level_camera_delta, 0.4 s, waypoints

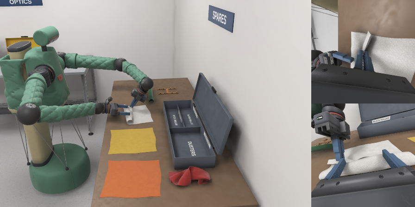R -215 841 1728, 96 20 22, 22 -1 -97, 110. L -192 851 1822, -58 81 -3, 81 58 5, 4. Base. Camera 1686, -1 42 91, 100 2 0

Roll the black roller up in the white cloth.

R500502500500500501500 L500500500500500500523
